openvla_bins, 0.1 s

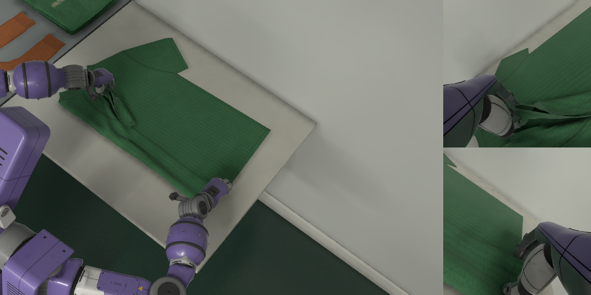R -24 155 1857, 4 31 95, 61 -76 22, 47, tips 15 16 124, 21 77 125, 4 77 125, -13 78 122. L -406 -189 1966, -9 47 88, -59 68 -43, 0, tips 14 -49 120, 22 -58 126, 4 -52 123, -12 -52 122. Base. Camera 2507, 11 -49 -86

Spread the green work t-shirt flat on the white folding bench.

128 128 128 128 128 128 127 128 128 128 128 128 128 128 128 128 128 128 128 128 126 119 128 128 127 0 128 128 128 128 128 128 128 128 128 128 128 128 128 128 128
